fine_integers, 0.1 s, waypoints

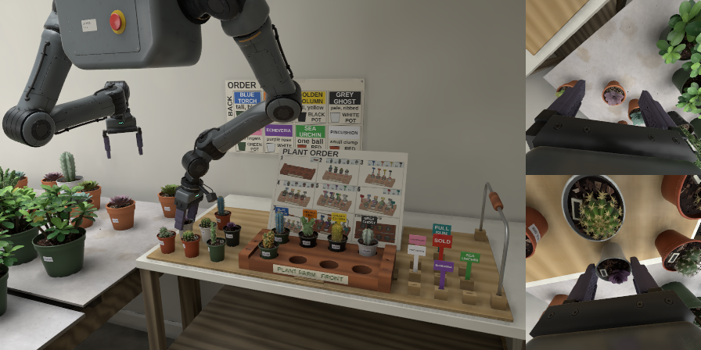R 208 89 64, -4 27 -96, -99 -13 0, 58. L 213 347 272, 0 0 -100, -82 58 0, 94. Base. Camera -712 -786 567, 82 51 -27, 52 -85 -3
20776,8918,6425,-22138,19384,3125,5826,21284,34651,27188,14430,-27895,1,9400,0,0,0

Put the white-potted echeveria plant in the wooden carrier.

20774,8926,6528,-22178,19346,3122,5160,21241,34723,27201,14440,-27894,51,9400,1,-1,1
